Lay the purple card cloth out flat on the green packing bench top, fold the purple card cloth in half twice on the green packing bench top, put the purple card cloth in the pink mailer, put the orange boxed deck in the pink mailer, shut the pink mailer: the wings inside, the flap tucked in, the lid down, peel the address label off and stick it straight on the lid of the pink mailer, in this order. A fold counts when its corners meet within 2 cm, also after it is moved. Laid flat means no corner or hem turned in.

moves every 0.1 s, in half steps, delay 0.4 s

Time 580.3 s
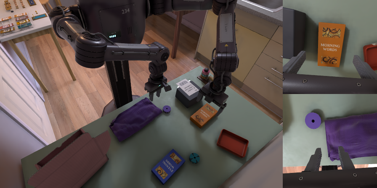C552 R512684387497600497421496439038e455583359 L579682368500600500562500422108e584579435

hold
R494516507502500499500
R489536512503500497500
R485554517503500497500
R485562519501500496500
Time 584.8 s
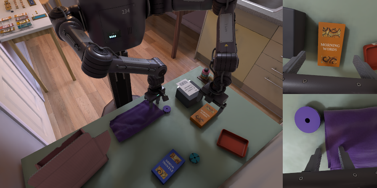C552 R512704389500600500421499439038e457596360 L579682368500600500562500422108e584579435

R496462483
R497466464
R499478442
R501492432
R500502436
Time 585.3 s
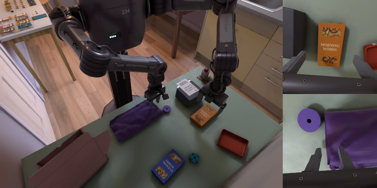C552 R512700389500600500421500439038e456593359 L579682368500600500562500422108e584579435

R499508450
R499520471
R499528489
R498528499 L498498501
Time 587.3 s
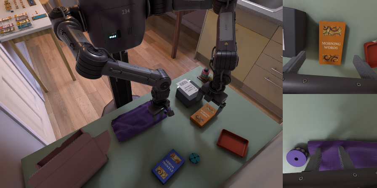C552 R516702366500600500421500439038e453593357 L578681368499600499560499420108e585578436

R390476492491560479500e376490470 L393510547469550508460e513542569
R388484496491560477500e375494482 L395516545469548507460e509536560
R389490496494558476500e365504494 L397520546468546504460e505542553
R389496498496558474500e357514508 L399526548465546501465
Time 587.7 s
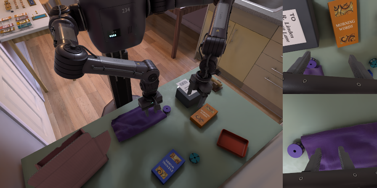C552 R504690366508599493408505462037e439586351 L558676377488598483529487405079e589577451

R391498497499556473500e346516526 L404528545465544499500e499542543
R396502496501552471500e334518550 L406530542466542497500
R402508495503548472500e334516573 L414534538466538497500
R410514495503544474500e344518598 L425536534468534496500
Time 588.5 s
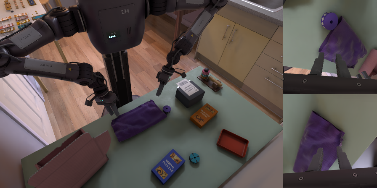C552 R457688363532591472419541542030e374589356 L515687395465581453467442425026e591595473

Re498502506 L498504501498502501500
hold
hold
hold
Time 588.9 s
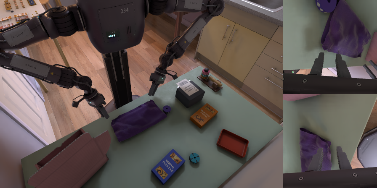C552 R447691362537587467435550557030e352594376 L507693399461575447456434440026e590602472

hold
R501500502
hold
L499500502
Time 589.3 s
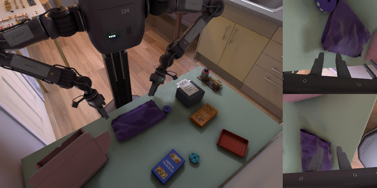C552 R447692362537587467436550558030e352594377 L507694399460574446455433441026e590603473

R499498502
hold
hold
R503504503499504502500 L498504501505502497500
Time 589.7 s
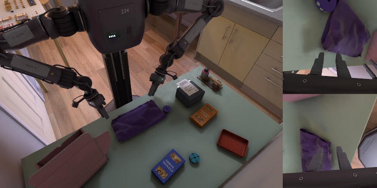C552 R447692362537587467436550558030e352594377 L507694399460574446455433441026e590603473

R512512503501508502500e525512469 L498512499510504492500
R519522505503512503500e540522457 L499520496516504488500
R523528506503516503500e548528450 L500526494521504485500
R522526502501512502500e539528461 L499526496516504486500
R515522498502506501500e528524480 L497520497508502492500
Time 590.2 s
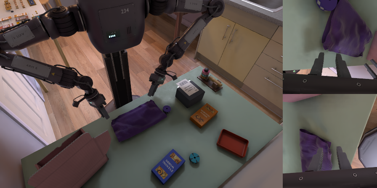C552 R447692362536587466436550559030e353594376 L507694399460575448455434440026e590603472

R509518498 L492512498
R504512499 L491506494
R502508499 L492502492
R501506498500500500486 L492502492500500500490
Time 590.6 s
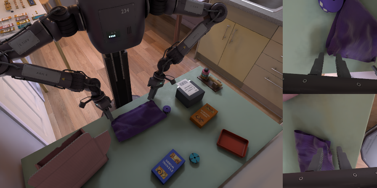C552 R452698362531588465441547566030e362600367 L507700398467585460446448434026e590605460

L494502492
R498500499500500500470 L495502495498500501474
hold
L497502503500500500500
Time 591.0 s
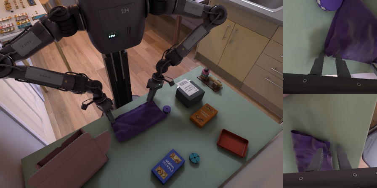C552 R454701362531588465442547567030e364602365 L505701396468586460446449433026e589606456

L498500501
R498498501
hold
R501498504
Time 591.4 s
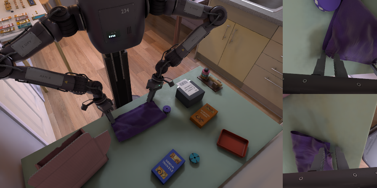C552 R454701361531588465442547567023e364602365 L505702395468586460446448433018e589607455

hold
R499500502
hold
hold
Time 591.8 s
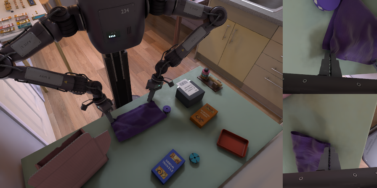C552 R453701361531588465442547567002e364602365 L505702395468586460446449433002e589607454

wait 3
L501500502
hold
hold
R503490497 L502490499
R506480491 L506478491
R510466484 L513462483
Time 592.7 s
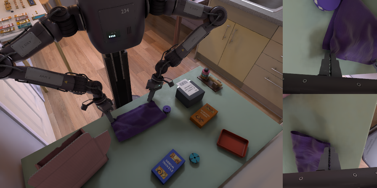C552 R453701361531588465442547567002e364602365 L505702395468586460446449433002e589607454

R514456479 L517450475
R515450473 L522446473
R518448470 L523444469
R522448464 L527444461
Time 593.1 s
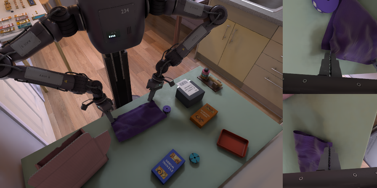C552 R454699360531588465442547567002e364602365 L506700394468586460446449433002e589606455

R526448457 L529446454
R529454452e531476475 L532452448e500472485
R532464448e534478474 L534462447e500474484
R532476448e533486478 L534476447
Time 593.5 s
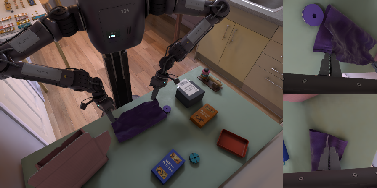C552 R457690355531588465442547567002e366598363 L509690389468586460446449433002e590600457

R526490457 L528490458
R505512489 L506512493
R486532521 L484534531
R473542539 L473544549
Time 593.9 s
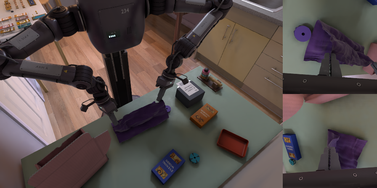C552 R464679343531588465442547567002e372593358 L518678377468586460446449433002e591594454

R471546542 L472548551
R473548539 L475552549
R476550535 L476552545
R477544533 L477546542
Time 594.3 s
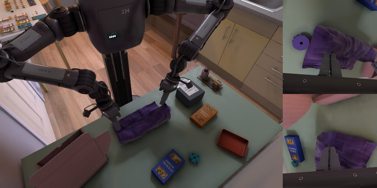C552 R466681340531589465442546567002e374594357 L520680374468586460446449433002e590595453

R479538532 L479540540
R480532528e492508508 L483532535
R483526525e497506505 L484526531
R489518518 L488518522e499506496
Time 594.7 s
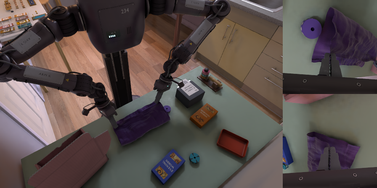C552 R461692348531589465442547567002e369599360 L514692384468586460446449433002e590600456

R493512513 L492512514
hold
hold
hold
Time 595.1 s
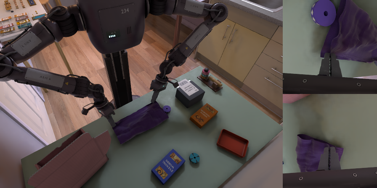C552 R456700354531588465442547567002e367602363 L510700392468586460446449433002e589605457

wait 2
R499500504498502499514 L499498502500500500514
hold
R499500502500500500500
hold
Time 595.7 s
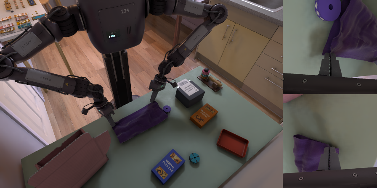C552 R456701355531588465442547567002e366602363 L509701394468586460446449433002e589605456

hold
hold
R497498503 L501500502
R494496507 L504498507
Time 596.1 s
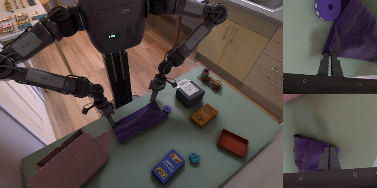C552 R456702356531588464442547567002e366602363 L509701394468586460446449433013e589605456

R491496512 L507496512
R485494519 L514494518
R482488522 L517488523
R484474521 L513474522
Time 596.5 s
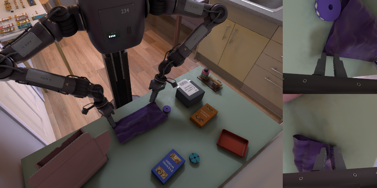C552 R455701356531588464442547567016e366602363 L509701394468586460446449433016e589605457

R488462515 L510462517
R491460510 L508460510
R495468505 L505468505
R498482501 L501482502
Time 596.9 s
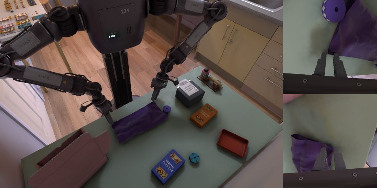C552 R453700359531588464442547567016e363601366 L512700397468586460446449433016e590603462

hold
hold
hold
L508484492506492502500
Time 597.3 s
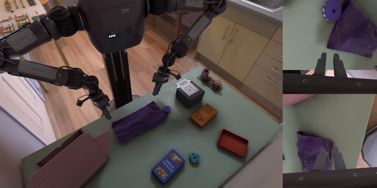C552 R451692361531588464442547567016e358598370 L513692400468586460446449433016e591599469

R501498504499498502500 L520466480514480504540
R513490507500490506500 L543450464524466504540
R530480510499480512522 L566442451530454504540
R556478517499466520500 L584450447532448502540e504466460
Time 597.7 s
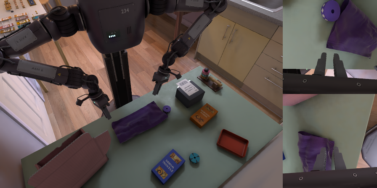C552 R451691361531588464442547567016e358598370 L513691399468586460446449433016e591599470

R578480525501456527500 L591464451531448502540
R594482529500450531500 L601474452529448501540
R601488532500444531500 L609480454527444499540
R606492536505440530500e678464468 L611486454528442495540e495480447
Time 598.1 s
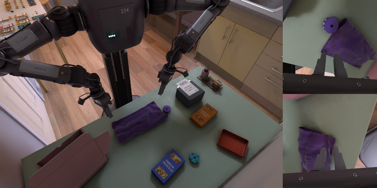C552 R453690362530589466437545563016e364598364 L520683393472590466462457418017e591594465

R606496538507438531500e674448489 L611494454527440492526e487484437
R604498535508438527500e654464511 L611504456523440490500e488492435
R606500536510438523500e641468528 L608514460521442489500e483488431
R606502536511438520500e626472539 L587520469517452490500e481486437
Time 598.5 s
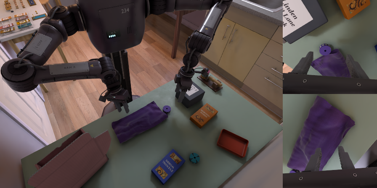C552 R474686368520595476409527531038e400598347 L545675381484597480505481402081e591589457

R601502534512440518500 L556522482511466490500e482494450
R579502529511452513500 L527514492506482493500e486504465
R553500520508466508500 L506504500
R526498511505482503500
